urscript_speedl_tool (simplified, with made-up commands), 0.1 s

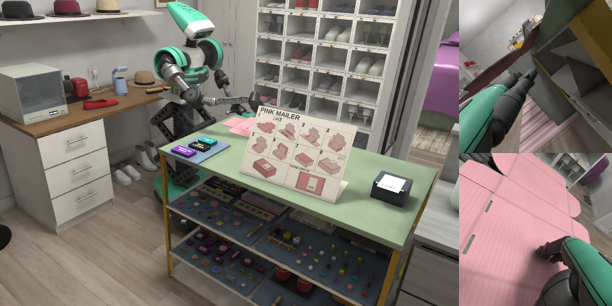R 194 723 1756, -4 100 -5, 73 6 68, 96, tips 15 -12 123, 21 104 125, 4 106 125, -13 107 122, -28 104 102. L 184 858 2105, 39 84 -38, -58 54 61, 30, tips 58 -103 74, 27 -144 97, 4 -154 102, -17 -145 97, -40 -123 85. Base. Camera 1594, 1 44 90, 100 -3 0

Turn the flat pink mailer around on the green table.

right: speedl(in_tool([0.000, 0.000, 0.000, 0.00, 0.00, 0.00]), a=5)
right: rq_move(0)
right: set_thumb([0.000, 0.000, 0.000])
right: set_index([0.000, 0.000, 0.000])
right: set_middle([0.000, 0.000, 0.000])
right: set_ring([0.000, 0.000, 0.000])
right: set_little([0.000, 0.000, 0.000])
left: speedl(in_tool([0.030, -0.186, -0.012, -0.23, -0.06, -0.11]), a=5)
left: rq_move(174)
left: set_thumb([-0.016, -0.006, 0.000])
left: set_index([0.000, 0.000, 0.000])
left: set_middle([0.000, 0.000, 0.000])
left: set_ring([0.000, 0.000, 0.000])
left: set_little([0.000, 0.000, 0.000])
set_base([0.000, 0.000, 0.00])
